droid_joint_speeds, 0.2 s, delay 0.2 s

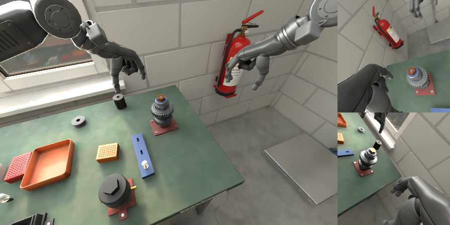R joints 116 39 -80 81 106 -73 -14, 602 -137 233, 0 0 -100, 54 84 0, 63, tips 15 7 124, 24 86 126, 6 86 126, -10 40 66, -21 39 59. L joints 135 55 -101 101 102 -66 15, 550 209 241, -1 0 -100, -84 54 1, 59, tips 15 4 124, 15 -97 125, 7 -44 74, -10 -40 66, -21 -39 59. Torso joints 142. Base. Head 10 32. Camera 198 16 478, 69 15 -71, 17 -98 -4

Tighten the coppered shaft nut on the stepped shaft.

done
